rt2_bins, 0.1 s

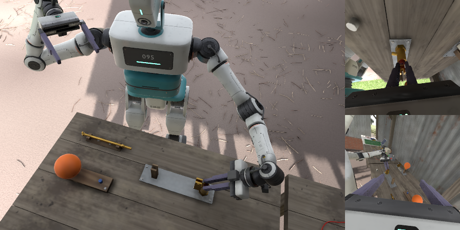R 258 -228 429, 70 64 -32, 70 -70 13, 128. L 547 294 92, -1 -68 -73, 100 -2 0, 18. Base. Camera 862 163 972, -58 -4 -81, -12 99 4

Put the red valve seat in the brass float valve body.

0 128 128 128 128 128 128 0 128 128 127 128 128 128 197 128 128 128
